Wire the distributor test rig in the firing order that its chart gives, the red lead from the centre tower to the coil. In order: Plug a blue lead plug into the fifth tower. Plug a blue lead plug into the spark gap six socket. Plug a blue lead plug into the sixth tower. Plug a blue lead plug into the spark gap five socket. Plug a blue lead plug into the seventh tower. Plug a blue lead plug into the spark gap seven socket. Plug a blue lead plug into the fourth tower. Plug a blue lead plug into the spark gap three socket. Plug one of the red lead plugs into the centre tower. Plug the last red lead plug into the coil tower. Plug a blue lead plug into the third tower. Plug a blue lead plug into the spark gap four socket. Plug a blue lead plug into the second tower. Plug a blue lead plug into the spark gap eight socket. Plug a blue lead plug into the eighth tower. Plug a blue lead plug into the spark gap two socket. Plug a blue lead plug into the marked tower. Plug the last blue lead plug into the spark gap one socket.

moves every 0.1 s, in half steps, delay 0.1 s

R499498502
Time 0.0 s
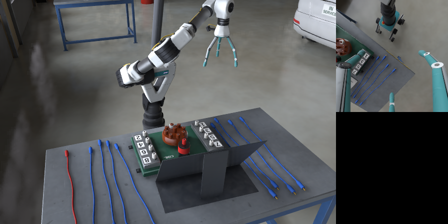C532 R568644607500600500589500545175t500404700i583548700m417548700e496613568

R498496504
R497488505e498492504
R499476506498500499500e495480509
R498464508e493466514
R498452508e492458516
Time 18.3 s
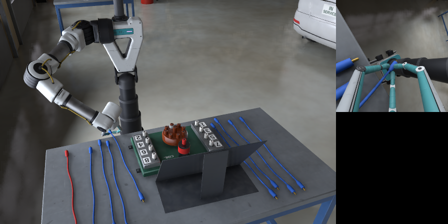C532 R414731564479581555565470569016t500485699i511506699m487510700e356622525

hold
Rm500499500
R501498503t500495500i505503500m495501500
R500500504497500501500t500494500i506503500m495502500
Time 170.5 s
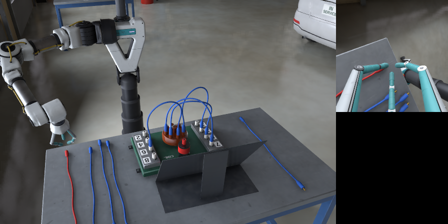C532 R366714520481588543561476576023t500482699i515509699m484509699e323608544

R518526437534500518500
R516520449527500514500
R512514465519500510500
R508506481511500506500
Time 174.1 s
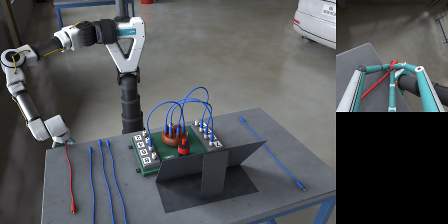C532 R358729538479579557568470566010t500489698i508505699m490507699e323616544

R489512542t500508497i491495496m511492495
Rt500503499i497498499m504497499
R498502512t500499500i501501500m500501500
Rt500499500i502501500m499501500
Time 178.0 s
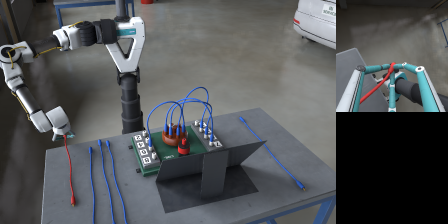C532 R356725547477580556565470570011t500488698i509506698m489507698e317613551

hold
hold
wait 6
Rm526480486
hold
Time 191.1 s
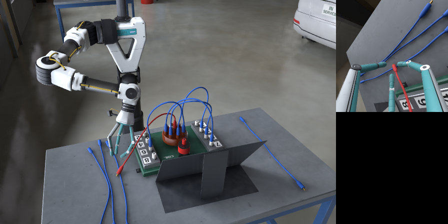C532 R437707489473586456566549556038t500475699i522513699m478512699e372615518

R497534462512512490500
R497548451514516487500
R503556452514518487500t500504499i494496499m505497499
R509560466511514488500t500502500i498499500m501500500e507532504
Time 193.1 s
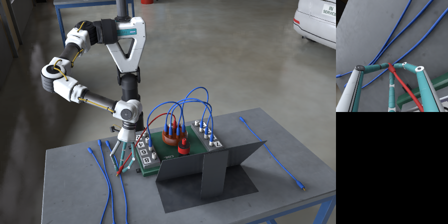C532 R441724483477593470577536552017t500482700i511506700m487507700e375624519

Rt500514496i486493494m515492494
Rt500510497i487493495m513492495
R501486503
R501474503
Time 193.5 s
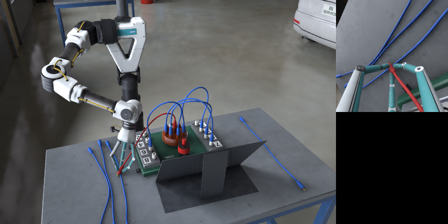C532 R441724483477593470577536552013t500486699i510505699m488507700e375624519

R502454501i488494495
R502444501
R502454501
R501472503
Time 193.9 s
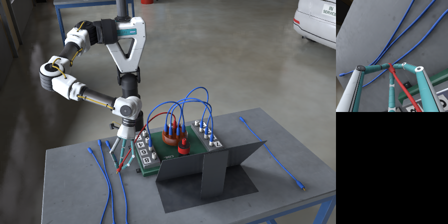C532 R441719483478593469577536552013t500486699i509505699m488507700e374622519

hold
Rm514493494
hold
hold
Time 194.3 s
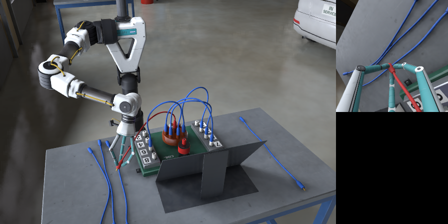C532 R441716483478593470577536552013t500486699i509505699m488507699e373620519

hold
R515488497503498499500
R529476488508494498500
R556456475518488496500i488495495m513493495
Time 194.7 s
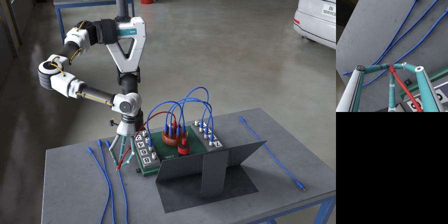C532 R441715482478593470577535553013t500486699i509505699m489507699e375620519

R577440466526482493500
R597426463532476490500
R607420469535474489500
R614420481536472487500
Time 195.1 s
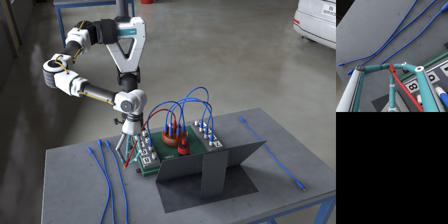C532 R452708478482596480573526563013t500486699i510505699m489507699e381618517

R618422495536472487500
R620428514535472485500i487496495m512493495
R621432528533472484500
R620438543533472481500
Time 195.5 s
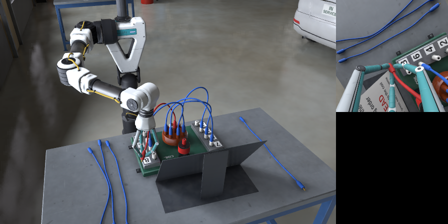C532 R471695477491600499563506577013t500486699i509506699m489507699e398615517

R618442551533472481500
R617446557534472479500
R618448560532474478500
R612454562530474477500
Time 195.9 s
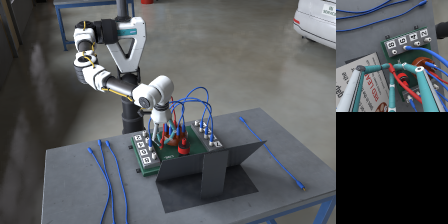C532 R491686486500598518550485585013t500486699i509506699m489507699e415614520

R603462561527476478500
R584482556520482483500
R561500548515488488500
R538514536
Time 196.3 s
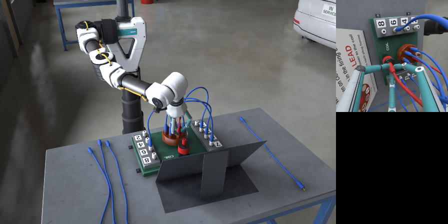C532 R509679496508594534535465587013t500486699i509506699m489507699e432613526

R519518524
R508512515
hold
hold
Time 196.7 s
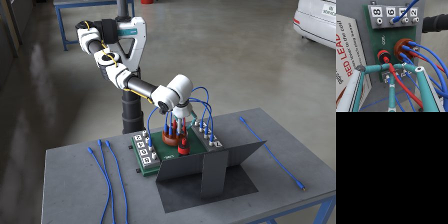C532 R514682501509592538531461587013t500486699i509506699m489507699e435616527

hold
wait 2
R500500504
hold
hold
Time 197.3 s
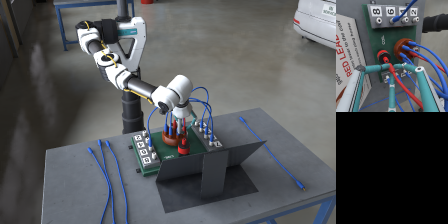C532 R514682501509592538532461587013t500486699i509506699m489507699e435616527

hold
Rt500509497i488496496m513494495
hold
hold
hold
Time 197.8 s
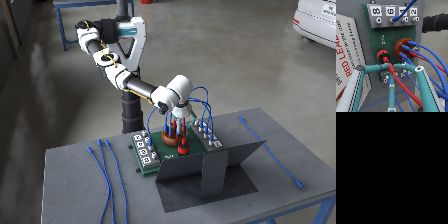C532 R514682501509592538532461587013t500486699i509506699m489507699e435616527

hold
hold
R498512504496500500500
R497524505491500500500
R499528506
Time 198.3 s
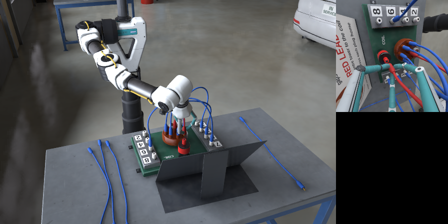C532 R514683501509592537531462587013t500486699i509506699m489508699e435616527

R502520505
R505514507
R507512508
R505512507
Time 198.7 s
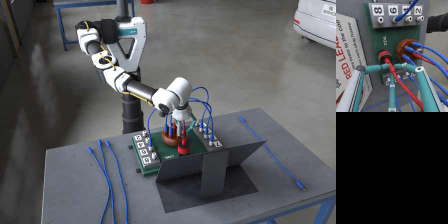C532 R514687501510593534531464588013t500486699i509506699m489508699e432619527

R502512505
hold
hold
Rt500510497i486495495m514491495
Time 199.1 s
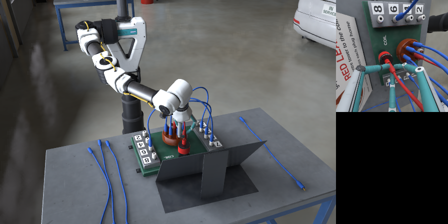C532 R514689502510593534531464588013t500487698i509507699m489508699e433619527

R503502504t500511496i484493494m516490494
Rt500512496i483492493m518489493
hold
Ri483492493
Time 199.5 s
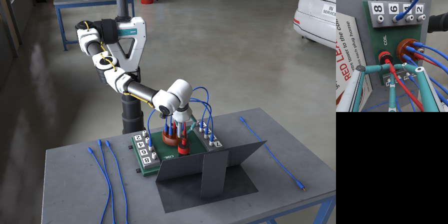C532 R514689502510593534531464588012t500487698i509507699m489508699e433619527

hold
R501500503503500499500t500519493i474487488m527484487
R497500501507500495500t500527488i465481481m536479480
R498500499510500494500i464481481m536478480
R497500501m536478480
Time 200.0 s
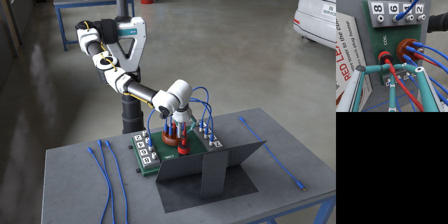C532 R514689501510593536531463588011t500488698i508507699m490508699e433620527

R501502503i465480480m536477479
R501508503
R501516503
R501522503
